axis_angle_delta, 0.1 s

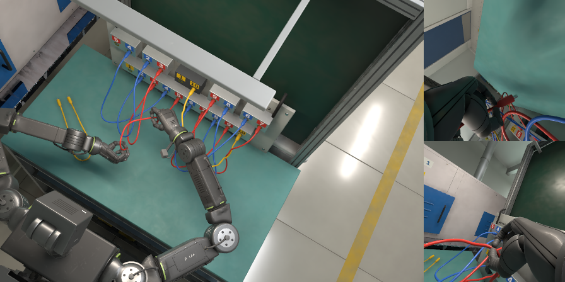R 561 27 300, 6 71 -70, 55 57 61, 0, tips 14 31 91, 16 45 91, 5 38 53, -8 36 47, -18 35 43. L 465 61 165, 85 -48 -23, 53 74 42, 0, tips 14 -31 90, 16 -44 92, 5 -38 53, -8 -35 47, -18 -35 43. Base. Camera 16 -312 1710, 38 8 -92, 49 -86 13

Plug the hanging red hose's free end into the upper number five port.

right position: 0.8 1.7 0.1; rotation: -0.21 -0.57 -0.80 6.5; thumb: 0.3 1.7 -1.1; index: 0.3 -1.4 -0.9; middle: 0.0 0.0 0.0; ring: 0.0 0.0 0.0; little: 0.0 0.0 0.0
left position: 2.0 3.6 4.7; rotation: 0.71 -0.59 -0.40 17.7; thumb: 0.4 -2.3 -1.5; index: 0.6 2.1 -1.8; middle: 0.0 0.0 0.0; ring: 0.0 0.0 0.0; little: 0.0 0.0 0.0
base: 0.0 0.0 0.0
